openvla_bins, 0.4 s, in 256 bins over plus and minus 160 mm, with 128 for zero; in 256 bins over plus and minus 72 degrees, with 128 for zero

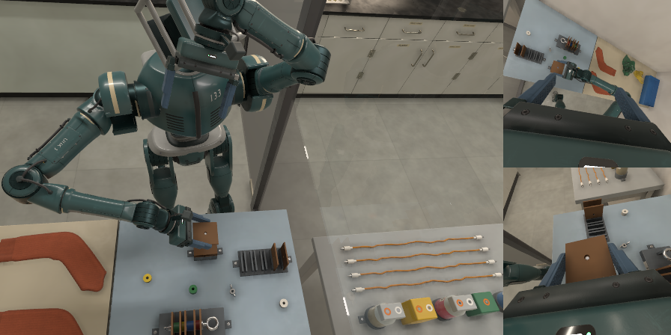R -140 204 1023, 70 36 62, 13 78 -61, 75. L -114 -123 668, -30 87 38, -88 -9 -47, 110. Base. Camera 1153, 12 -55 -83

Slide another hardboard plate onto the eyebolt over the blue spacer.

125 140 147 130 129 127 152 128 128 128 128 128 128 255 128 128 128
